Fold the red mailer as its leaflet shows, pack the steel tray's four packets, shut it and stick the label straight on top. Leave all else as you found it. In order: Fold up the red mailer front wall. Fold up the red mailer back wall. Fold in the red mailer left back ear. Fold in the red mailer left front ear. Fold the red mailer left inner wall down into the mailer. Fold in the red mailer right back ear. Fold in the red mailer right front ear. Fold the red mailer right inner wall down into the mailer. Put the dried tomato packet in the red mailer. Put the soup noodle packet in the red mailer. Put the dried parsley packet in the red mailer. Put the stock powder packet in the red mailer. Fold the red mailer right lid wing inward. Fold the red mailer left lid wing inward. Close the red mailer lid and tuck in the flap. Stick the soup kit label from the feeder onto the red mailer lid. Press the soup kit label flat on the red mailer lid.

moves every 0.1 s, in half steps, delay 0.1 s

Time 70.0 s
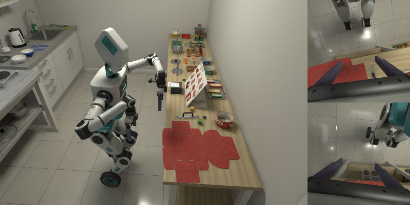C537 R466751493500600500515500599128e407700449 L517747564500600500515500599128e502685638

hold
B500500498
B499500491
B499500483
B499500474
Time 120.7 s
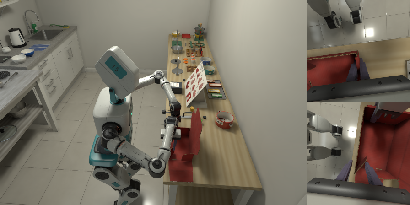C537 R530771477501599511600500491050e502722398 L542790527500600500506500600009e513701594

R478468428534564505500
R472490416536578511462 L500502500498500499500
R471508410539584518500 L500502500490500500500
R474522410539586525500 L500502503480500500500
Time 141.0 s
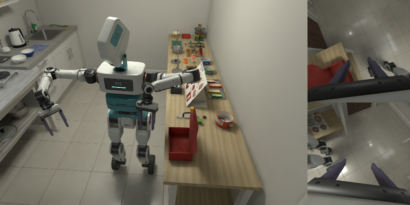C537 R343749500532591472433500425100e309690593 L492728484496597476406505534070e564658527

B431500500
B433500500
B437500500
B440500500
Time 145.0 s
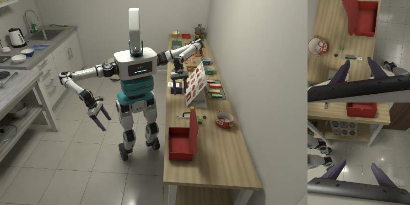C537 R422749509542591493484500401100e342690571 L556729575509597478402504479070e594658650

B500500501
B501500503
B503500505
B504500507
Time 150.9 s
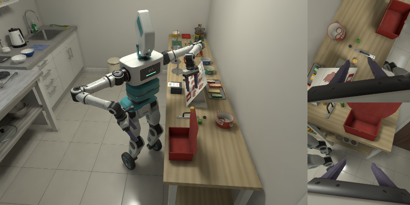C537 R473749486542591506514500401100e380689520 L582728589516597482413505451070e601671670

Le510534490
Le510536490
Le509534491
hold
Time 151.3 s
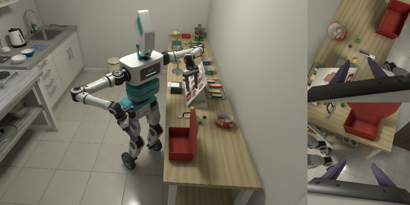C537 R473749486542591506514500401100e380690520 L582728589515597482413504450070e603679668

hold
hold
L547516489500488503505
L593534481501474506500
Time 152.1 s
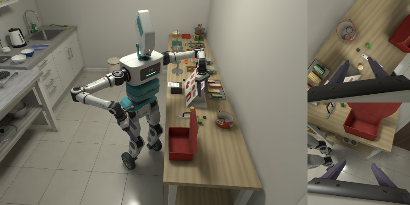C537 R473749486542591506514500401100e380690520 L609738584514598487429501430075e604685666

L603538508500466503500
L596536527500466503500
L587536553500464503500e495506528
L582534571500462500500
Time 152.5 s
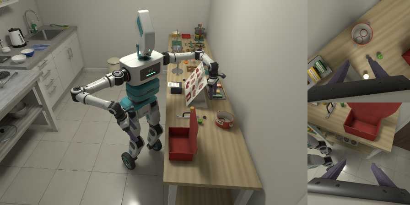C537 R473749486542591506514500401100e380690520 L628746587513599491446500416075e604687666

L579532582500460500500
L575532584502462501500
L566530590502466501500
L555528594500472500500
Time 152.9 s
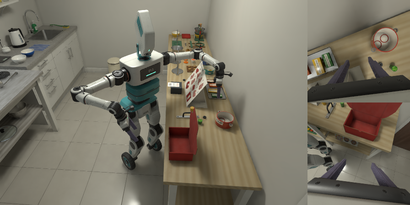C537 R473749486542591506514500401100e380690520 L645753605513599496473500404075e602689674

L538524601500480500500
L523520608500488500500
L515518612501492498500
L508518616
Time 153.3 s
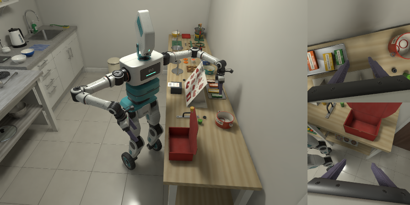C537 R473749486542591506514500401100e380690520 L653759631514599498487500401075e596691690

L506518615502496501500
L506518615500496503500
L508518616499496502500
L506518618500496500500
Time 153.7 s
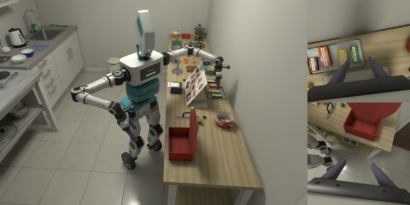C537 R473749486542591506514500401100e380690520 L654762654513599498489500401075e589691701

L508518616502494501500
L508518616e468502534
L508518616502496501500e472504529
L506516608500496500500e476500522
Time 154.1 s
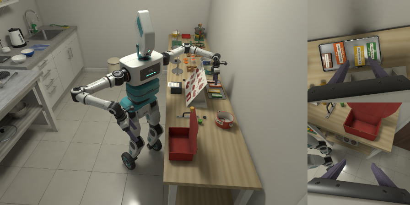C537 R473749486542591506514500401100e380690520 L656766680512599499493500400075e581690710

L504510567e488498513
L501504523e496500505
Le500502500
hold
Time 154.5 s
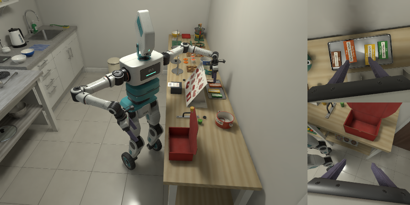C537 R473749486542591506514500401100e380690520 L657768691512599499494499400075e577690713

hold
hold
hold
L515530521500498500496
L528558543
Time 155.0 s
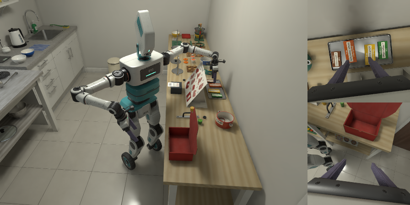C537 R473749486542591506514500401100e380690520 L657769692512599499494500400075e577690713

L531568547
L526562539
L517550524
L508544513
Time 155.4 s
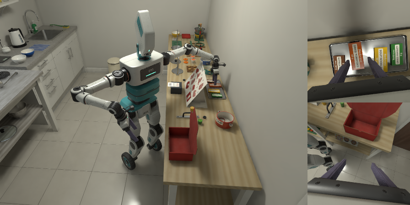C537 R473749486542591506514500401100e380690520 L664784701512599499495499400071e585692705

L503542507
L500536503501500498496
L500522500
hold
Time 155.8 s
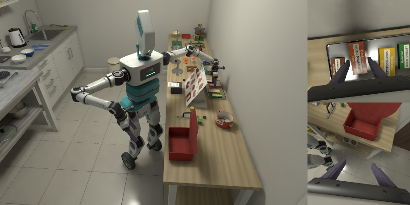C537 R473749486542591506514500401100e380690520 L664791702513599499495500400071e587693703

hold
hold
L500498500499500502496
hold
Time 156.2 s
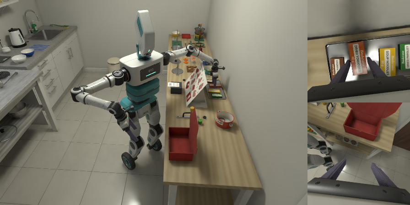C537 R473749486542591506514500401100e380690520 L664791702512599499495500400063e588693702

L500500500500500500496
hold
L500500500500500500496
hold
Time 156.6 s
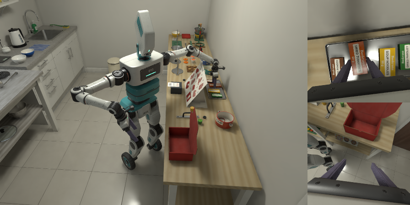C537 R473749486542591506514500401100e380690520 L664791702512599499495500400057e588693702

hold
L500492500500500500496
L500454497
L498416499
L499434502
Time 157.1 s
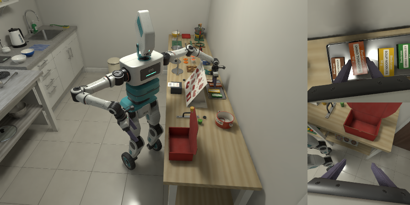C537 R473749486542591506514500401100e380690520 L664787702512599499495500400056e586692704

L499476502
L501500498
hold
hold
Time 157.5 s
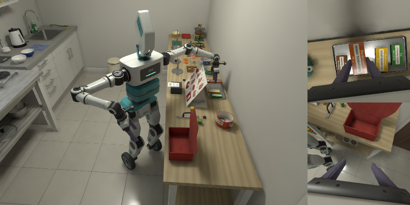C537 R473749486542591506514500401100e380690520 L664779702512599499495500400056e584691707

L500500500
L493486475500502500500
L477458432500506500500
L469440399500508500500
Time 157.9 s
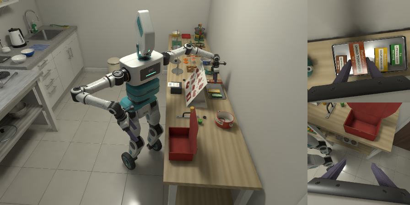C537 R473749486542591506514500401100e380690520 L663777698512599499494500400056e581690709

L473446387500508500500
L480462380499506502500
L488478373499504502500
L493484369
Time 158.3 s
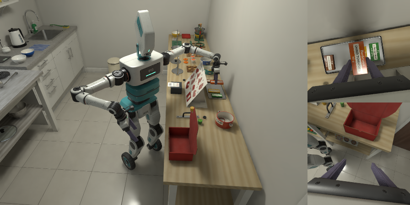C537 R473749486542591506514500401100e380690520 L658767676513599499489500401056e582690708

L494486368500502500500
L493488369500504500500
Re501500498 L493488369e546498432
L494486368497504500500
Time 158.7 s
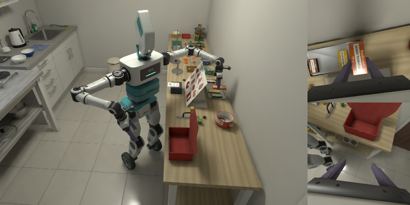C537 R473749486542591506514500401100e380690520 L656764647512599499487501401056e591691697

L496484369
L488490373500506500500
L478490376500510500500
L461490383500520500500
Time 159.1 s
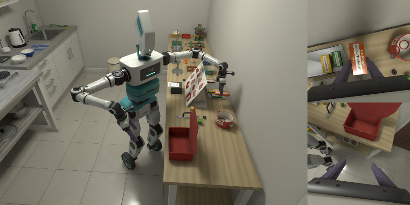C537 R473749486542591506514500401100e380690520 L654761619512599498484500401056e600690679

L442490389498530499500
Re501500498 L425490395498538499500e510492448
L418492399499542502500e509490447
L413494405499544502500
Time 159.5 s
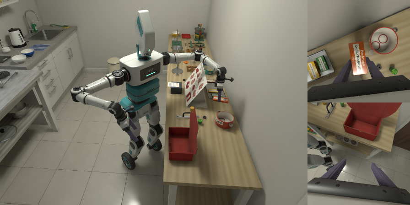C537 R473749486542591506514500401100e380690520 L642759594512599496464500407056e604690666

L408496416500544500500
L397498434500544500500
L385502454499544502500
L378506471499542502500
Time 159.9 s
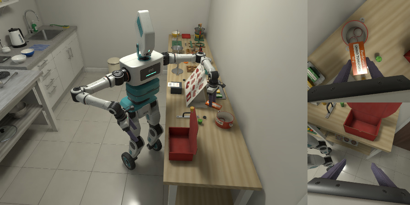C537 R473749486542591506514500401100e380690520 L618758574509599492432501427056e605689654

L374508481500542503500
L370510485500542503500e500500473
L369510487500542503500e497496466
L370510485499542502500
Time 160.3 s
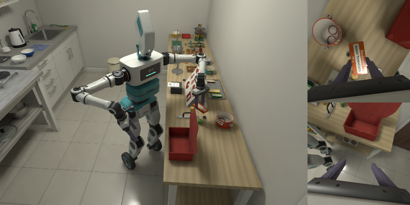C537 R473749486542591506514500401100e380689520 L589760570506599490412500452056e605689649

L372510482500542500500
L382510469500540500500
L397512448499538502500
L417512423499534502500
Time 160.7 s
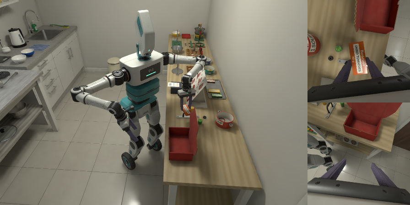C537 R473749486542591506514500401100e380690520 L565762566503599488402501478056e603691637

L438510398499530502500e459502392
L454510383499524502500
L470510375497516500500
L485510371497508500500
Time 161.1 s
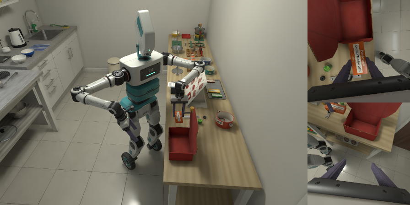C537 R473749486542591506514500401100e380690520 L549765542499599489400500503056e591693609

L493508369
L497518377
L502534395497500498500
L505558425
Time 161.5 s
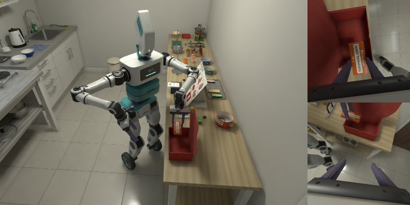C537 R473749486542591506514500401100e380690520 L547767518498599489400499505056e578695594

L508584459
L507594483
L506584495
L506558499498498499515
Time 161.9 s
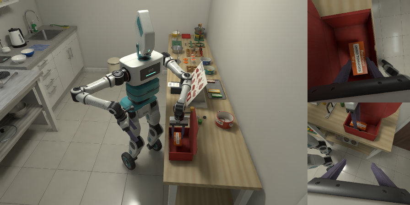C537 R473749486542591506514500401100e380690520 L547784508499599488400500506056e566704587

L503526500
L503506500500500500500
hold
hold
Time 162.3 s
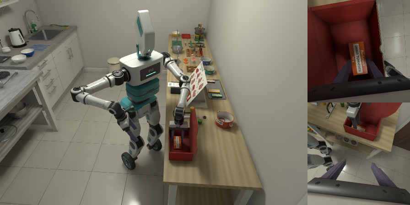C537 R473749486542591506514500401100e380690520 L547792507499599488400500505061e564708587

hold
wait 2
L500444503
L499390509
L499384529
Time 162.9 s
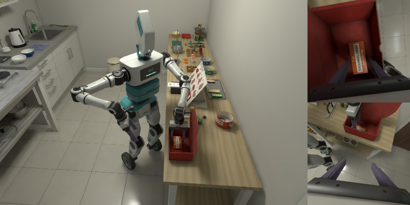C537 R473749486542591506514500401100e380690520 L547783508500599488400500505071e568702588

L499410553
L501442584
L504470611504500501500
L508488629504498501500
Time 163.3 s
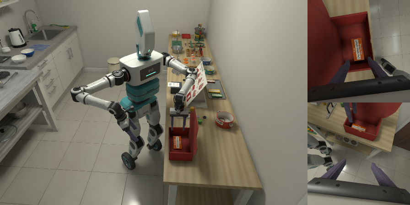C537 R473749486542591506514500401100e380690520 L547767518500599487400501505071e579694595

L512492634504494501497
L525492634504488501500
L538492628504480501500
L557492615503472502500
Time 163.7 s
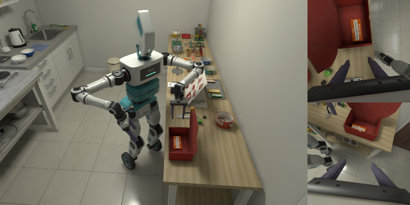C537 R473749486542590506514500401100e380690520 L552764550501599488400501499070e598692621

L574490595503466502500
L597490567504462501500
L614490543504460501500e516490580
L627492525503458500500e508488567
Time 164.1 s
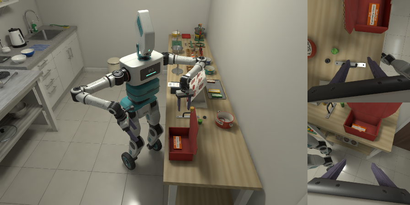C537 R473749486542591506514500401100e380690520 L567762567502599489403500476068e603691638

L633492517503456500500e506494553
L634490515502456501500e501494540
L634490515501456498500
L632490519500456497500
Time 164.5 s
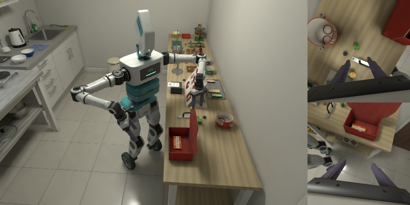C537 R473749486542591506514500401100e380690520 L599759571505600492418499443068e605689652

L627492525500458497500
L619496544500458497500
L608500563500456497500
L598504583501454498500
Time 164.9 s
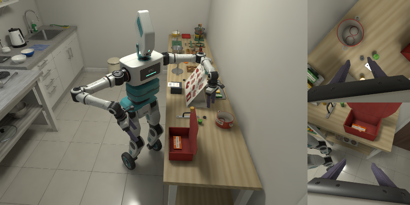C537 R473749486542591506514500401100e380690520 L623758577507600494438499422068e605689655

L589508596501454498500
L584508602501456498500
L579510606500460497500e488500551
L561514610498468499500e486498561
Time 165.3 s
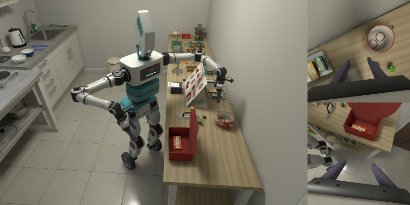C537 R473749486542591506514500401100e380690520 L646759600509600497472500404068e603690669

L542516616500478500500
L523518625501488498500
L513522630501494498500
L509524632500496500500
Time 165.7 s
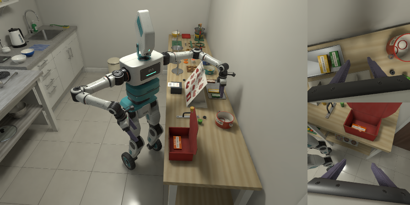C537 R473749486542591506514500401100e380690520 L654762623510599498486500401068e599691682

L507524631500496500500
L505528630
L507532628
L510540626502504501500
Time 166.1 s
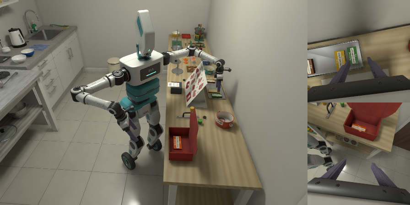C537 R473749486542591506514500401100e380690520 L656768652510599498488499401068e590691699

L512544617502506501500
L507528572
L502508524
hold
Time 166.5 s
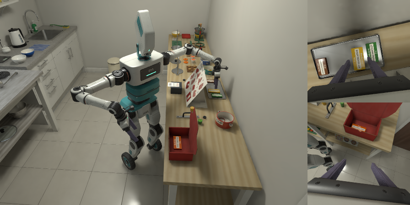C537 R473749486542591506514500401100e380690520 L658776675510599498485500401068e585691705

hold
hold
hold
L507528497
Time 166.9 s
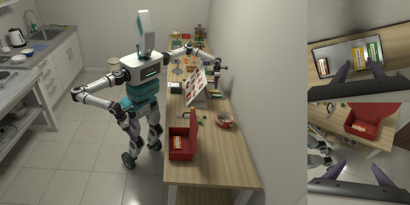C537 R473749486542591506514500401100e380690520 L659776675510599499486500401068e585691705

L512554497
L511556498
L504544501
L499538502
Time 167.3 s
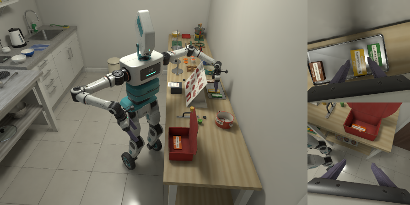C537 R473749486542591506514500401100e380690520 L660787675510600499486500401068e589692701

L498534499498500499496
L500520500
hold
hold
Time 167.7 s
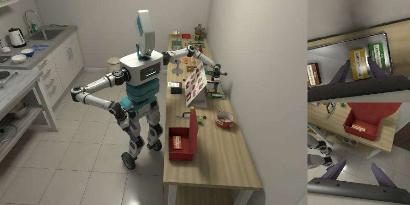C537 R473749486542591506514500401100e380690520 L660792675510599498486499401068e589693700

L500500500501500498496
hold
L500500500500500500496
hold
